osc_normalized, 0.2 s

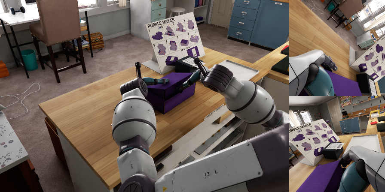R 645 -127 98, 72 12 -68, 17 -99 1, 118, tips 21 -10 152, 30 127 154, 6 130 155. L 749 -29 90, -11 -97 -23, -87 -2 50, 101, tips 22 3 153, 30 -118 155, 6 -118 154. Base. Camera 105 647 652, 61 -56 -57, -68 -74 0

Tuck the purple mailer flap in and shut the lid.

[0.000, 0.000, 0.000, 0.000, 0.000, 0.000, -0.97, 0.009, 0.000, 0.002, -0.001, 0.008, -0.001, 0.000, 0.000, 0.000, 0.000, 0.000, 0.000, 0.000, 0.000, 0.000, -0.67, -0.005, -0.007, 0.001, 0.000, 0.000, 0.000, 0.000, 0.000, 0.000, 0.000, 0.000, 0.000]
